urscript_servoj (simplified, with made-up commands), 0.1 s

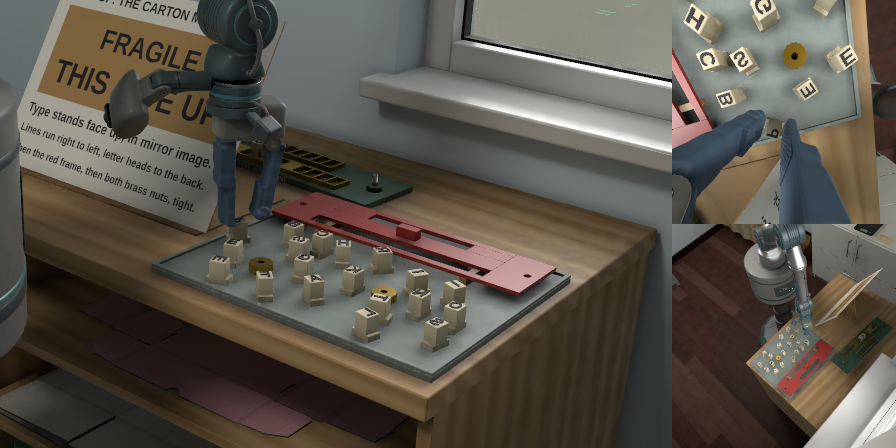R joints 4 48 125 -1 7 -77, 446 -27 52, 0 0 -100, -96 27 0, 25. Torso joints 349. Base. Camera -241 -1151 576, 56 74 -37, 81 -58 6
servoj([0.0624, 0.8345, 2.1790, -0.0167, 0.1291, -1.3466])
rq_move(184)
set_torso([0.349])
set_base([0.000, 0.000, 0.0000])

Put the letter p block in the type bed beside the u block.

servoj([0.0615, 0.8739, 2.1649, -0.0202, 0.1044, -1.3427])
set_base([0.000, 0.000, 0.0001])
